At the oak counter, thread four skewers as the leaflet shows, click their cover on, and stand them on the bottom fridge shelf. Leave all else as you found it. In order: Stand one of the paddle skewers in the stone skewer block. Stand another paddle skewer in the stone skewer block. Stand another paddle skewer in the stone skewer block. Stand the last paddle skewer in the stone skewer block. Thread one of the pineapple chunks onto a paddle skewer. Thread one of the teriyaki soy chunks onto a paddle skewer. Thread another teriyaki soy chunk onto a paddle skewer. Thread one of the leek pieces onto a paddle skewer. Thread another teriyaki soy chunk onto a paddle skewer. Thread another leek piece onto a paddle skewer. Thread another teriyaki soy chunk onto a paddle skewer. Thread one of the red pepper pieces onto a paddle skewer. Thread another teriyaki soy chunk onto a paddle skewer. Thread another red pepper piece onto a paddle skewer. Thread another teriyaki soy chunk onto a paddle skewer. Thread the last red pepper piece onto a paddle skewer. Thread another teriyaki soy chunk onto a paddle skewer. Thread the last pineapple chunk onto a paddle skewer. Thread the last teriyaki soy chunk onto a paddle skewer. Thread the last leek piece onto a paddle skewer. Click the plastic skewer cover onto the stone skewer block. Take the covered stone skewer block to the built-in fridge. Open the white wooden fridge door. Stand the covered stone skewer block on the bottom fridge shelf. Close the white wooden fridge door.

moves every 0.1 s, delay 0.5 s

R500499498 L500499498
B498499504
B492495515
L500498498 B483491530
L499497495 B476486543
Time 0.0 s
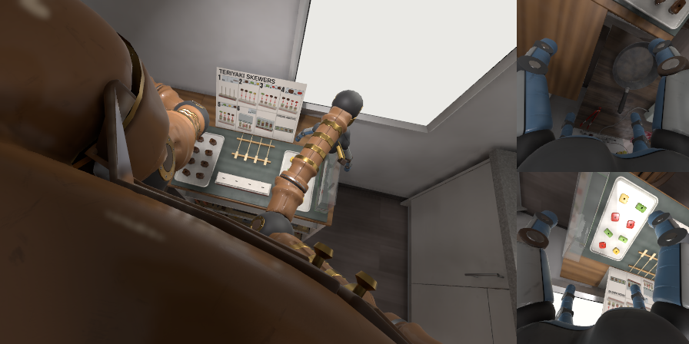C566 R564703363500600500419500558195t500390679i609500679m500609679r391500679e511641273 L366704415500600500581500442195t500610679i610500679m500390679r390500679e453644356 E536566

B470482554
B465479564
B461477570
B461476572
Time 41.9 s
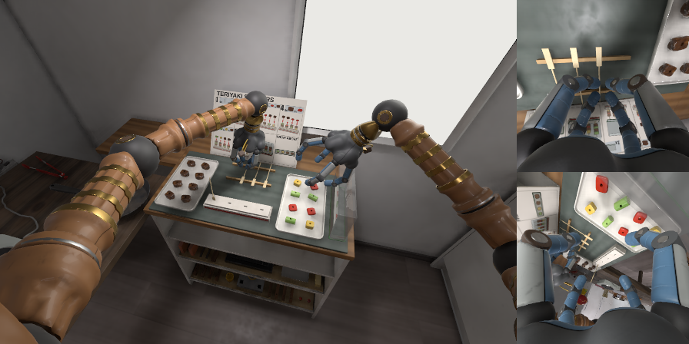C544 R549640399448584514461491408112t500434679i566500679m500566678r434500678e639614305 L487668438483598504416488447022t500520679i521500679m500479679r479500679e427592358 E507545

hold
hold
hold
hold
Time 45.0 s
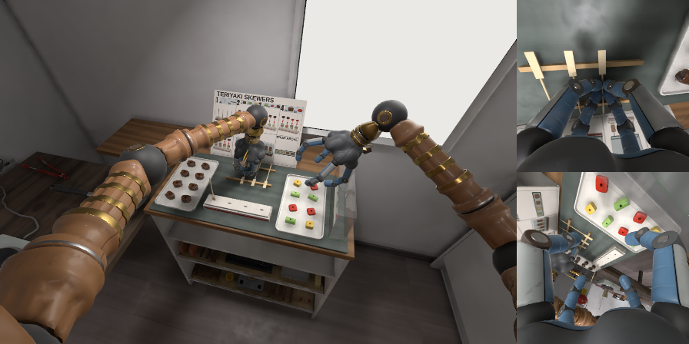C544 R549641399448584514461491408112t500434679i566500679m500566678r434500678e639615305 L487680438483599504416488447008t500514680i515500680m500486680r486500680e431598357 E507545

L499489499
L499487498
L499487498
L499488499
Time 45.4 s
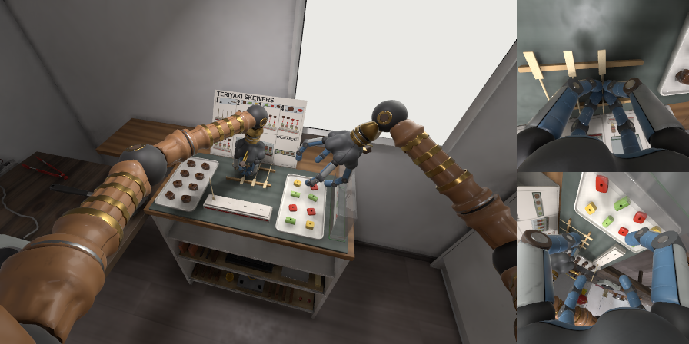C544 R549641399448584514461491408112t500434679i566500679m500566678r434500678e639615305 L487681438483598504416488447008t500514679i514499679m500486679r486501679e431598357 E507545

L499490499i498502499m499502499r502498499
L499493499
L500495499
L500496498
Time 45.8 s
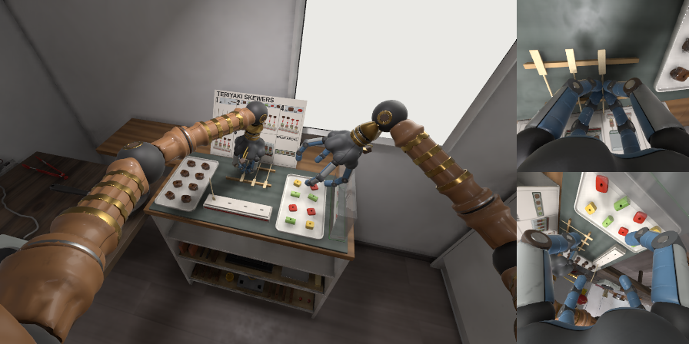C544 R549641399448584514461491408112t500434679i566500679m500566678r434500678e639615305 L487676438483598504416488447008t500514679i514499679m500487679r486501679e430596357 E507545

hold
hold
hold
L498494497504500500500
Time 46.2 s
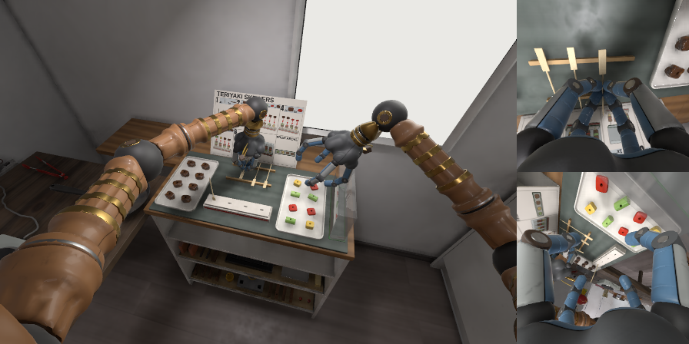C544 R549641399448584514461491408112t500434679i566500679m500566678r434500678e639615305 L487673438483599504416488447008t500514679i514500679m500486679r486500679e429595357 E507545

L498489495508500499500e482498498
L496485490511499498500e471498495
L495483486514499498500e465501492
L494482481517499498500e462504489
L493483478518498497500e461506486
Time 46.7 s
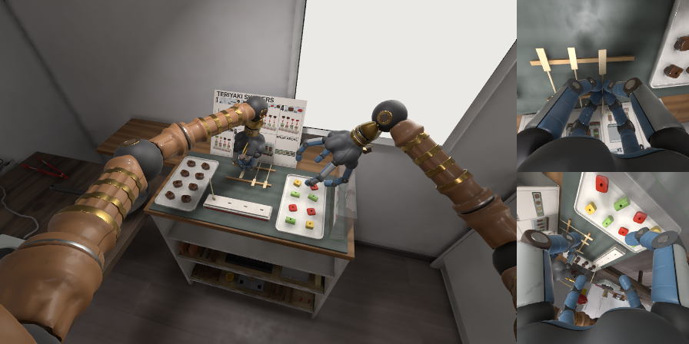C544 R549641399448584514461491408112t500434679i566500679m500566678r434500678e639615305 L487672438483598504416488447008t500514679i514500679m500486679r486500679e429594357 E507545

L493484477518498497500
L492485476518499497500
L492486476518499498500
L492487475518498498500
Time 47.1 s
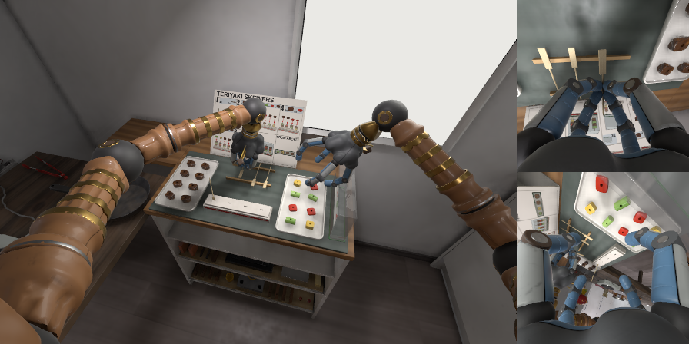C544 R549640399447584514461491408112t500434679i566500679m500566678r434500678e639615305 L486666435485597520416498445008t500514679i514500679m500486679r486500679e416594355 E507545

L493488475518498498500
L493488475519499498500e481509486
L493489475519499498500e484508487
L493490475518498498500e487511487
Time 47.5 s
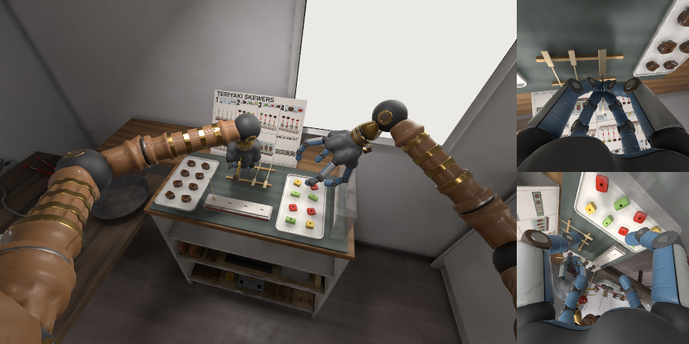C544 R549640399447584514461491408112t500434679i566500679m500566678r434500678e639615305 L484658427487588546418517446008t500514679i514500679m500486679r486500679e399596348 E507545

L494492475518498498500e491513488
L494494476517498498500e493512490
L494494478516498498500
L494495480515498499500
